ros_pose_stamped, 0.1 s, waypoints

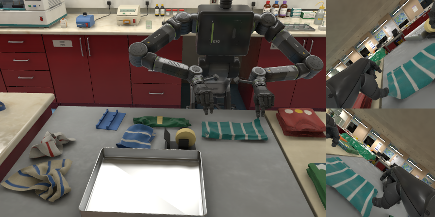R 509 -108 880, 58 13 -80, 78 17 60, 38, tips 15 11 124, 15 83 126, 7 44 74, -10 41 66, -22 39 59. L 507 123 868, 57 0 -82, -82 1 -57, 33, tips 15 -13 124, 15 -80 126, 6 -44 74, -10 -41 66, -22 -39 59. Base. Camera 1579 -262 1520, -86 -4 -51, -5 100 0
right_pose: {position: {x: 0.5091, y: -0.1085, z: 0.8801}, orientation: {x: 0.594, y: 0.740, z: 0.246, w: 0.195}}
right_gripper: {position: 0.0378}
right_thumb: {thumb_x: 0.0149, thumb_y: 0.0105, thumb_z: 0.1241}
right_index: {index_x: 0.0151, index_y: 0.0825, index_z: 0.1255}
right_middle: {middle_x: 0.0065, middle_y: 0.0441, middle_z: 0.0738}
right_ring: {ring_x: -0.0100, ring_y: 0.0406, ring_z: 0.0657}
right_little: {little_x: -0.0216, little_y: 0.0395, little_z: 0.0594}
left_pose: {position: {x: 0.5068, y: 0.1229, z: 0.8683}, orientation: {x: -0.673, y: 0.677, z: -0.210, w: 0.212}}
left_gripper: {position: 0.0334}
left_thumb: {thumb_x: 0.0153, thumb_y: -0.0133, thumb_z: 0.1242}
left_index: {index_x: 0.0154, index_y: -0.0795, index_z: 0.1256}
left_middle: {middle_x: 0.0061, middle_y: -0.0438, middle_z: 0.0745}
left_ring: {ring_x: -0.0099, ring_y: -0.0405, ring_z: 0.0659}
left_little: {little_x: -0.0215, little_y: -0.0395, little_z: 0.0591}
base: {forward: 0.0000, left: 0.0000, turn_left: 0.000}

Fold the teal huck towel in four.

right_pose: {position: {x: 0.5167, y: -0.1045, z: 0.8890}, orientation: {x: 0.521, y: 0.793, z: 0.266, w: 0.172}}
right_gripper: {position: 0.0407}
right_thumb: {thumb_x: 0.0150, thumb_y: 0.0093, thumb_z: 0.1241}
right_index: {index_x: 0.0151, index_y: 0.0855, index_z: 0.1256}
right_middle: {middle_x: 0.0065, middle_y: 0.0439, middle_z: 0.0735}
right_ring: {ring_x: -0.0100, ring_y: 0.0406, ring_z: 0.0659}
right_little: {little_x: -0.0212, little_y: 0.0398, little_z: 0.0585}
left_pose: {position: {x: 0.5074, y: 0.1238, z: 0.8685}, orientation: {x: -0.673, y: 0.677, z: -0.210, w: 0.212}}
left_gripper: {position: 0.0333}
left_thumb: {thumb_x: 0.0151, thumb_y: -0.0134, thumb_z: 0.1242}
left_index: {index_x: 0.0154, index_y: -0.0797, index_z: 0.1256}
left_middle: {middle_x: 0.0061, middle_y: -0.0436, middle_z: 0.0737}
left_ring: {ring_x: -0.0100, ring_y: -0.0405, ring_z: 0.0651}
left_little: {little_x: -0.0213, little_y: -0.0395, little_z: 0.0591}
base: {forward: 0.0004, left: 0.0000, turn_left: 0.000}
